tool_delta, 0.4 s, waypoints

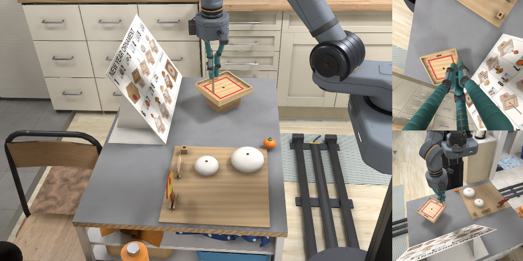R 21 717 1209, -1 100 0, -45 -1 -89, 6. Camera 892, -3 62 79, 100 5 0

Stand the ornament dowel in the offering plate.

R500423508501500508494
